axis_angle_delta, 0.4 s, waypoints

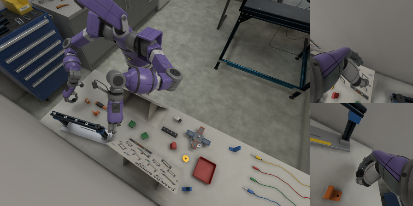R 486 -236 58, 0 0 -100, 95 -32 0, 23, tips 15 27 124, 24 64 125, 7 66 125, -10 42 56. L 576 299 400, 20 -24 -95, -72 -69 2, 54, tips 15 -12 124, 23 -81 125, 7 -81 125, -10 -40 66. Base. Camera 725 619 1063, -45 -25 -85, -50 87 1

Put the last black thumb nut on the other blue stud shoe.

right position: 8.0 4.0 12.7; rotation: 0.02 0.32 0.95 1.0; gripper: 0.8; thumb: 0.1 1.3 -0.3; index: -0.1 -0.6 -0.2; middle: 0.0 -0.7 -0.3; ring: 0.0 -0.1 0.0
left position: 0.0 0.0 0.0; gripper: 5.4; thumb: 0.0 0.0 0.0; index: 0.0 0.0 0.0; middle: 0.0 0.0 0.0; ring: 0.0 0.0 0.0
